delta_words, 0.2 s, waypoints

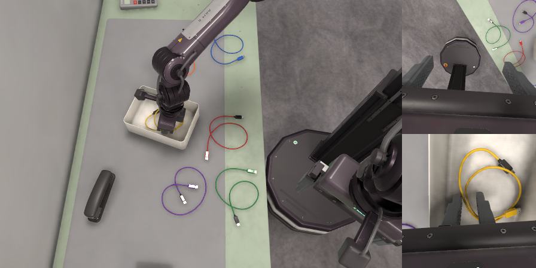R -107 910 413, -19 98 -3, 14 5 99, 22. L 209 497 83, 0 100 0, -76 0 65, 110. Camera 945, 0 92 39, 100 0 0

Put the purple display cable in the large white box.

R right 0 tipaway 0 L right 0 tipaway 0
